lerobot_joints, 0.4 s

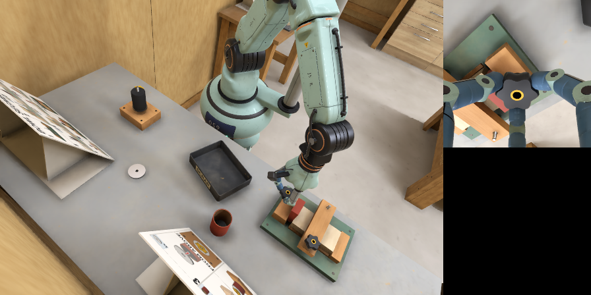R joints -49 22 106 -8 47 -142, 301 355 984, 0 1 -100, -96 -28 0, 31, tips 0 -23 146, 20 12 146, -20 12 146. Torso joints 280. Base. Camera 757 289 1609, -59 -22 -77, -51 85 16
{"j1.pos": -49.1, "j2.pos": 21.5, "j3.pos": 106.4, "j4.pos": -7.8, "j5.pos": 46.9, "j6.pos": -142.2, "grip.pos": 22, "thumb_x.pos": 0.0, "thumb_y.pos": -23.2, "thumb_z.pos": 145.9, "index_x.pos": 20.4, "index_y.pos": 11.5, "index_z.pos": 145.8, "middle_x.pos": -20.2, "middle_y.pos": 11.8, "middle_z.pos": 145.8, "t1.pos": 279.7, "forward.pos": 0.0, "left.pos": 0.0, "turn_left.pos": 0.0}

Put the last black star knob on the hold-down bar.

{"j1.pos": -60.8, "j2.pos": 28.2, "j3.pos": 96.9, "j4.pos": -8.4, "j5.pos": 51.0, "j6.pos": -156.5, "grip.pos": 11, "thumb_x.pos": 0.0, "thumb_y.pos": -13.7, "thumb_z.pos": 142.4, "index_x.pos": 7.8, "index_y.pos": 4.4, "index_z.pos": 140.3, "middle_x.pos": -7.7, "middle_y.pos": 4.7, "middle_z.pos": 140.3, "t1.pos": 279.7, "forward.pos": -0.2, "left.pos": -0.2, "turn_left.pos": 0.0}
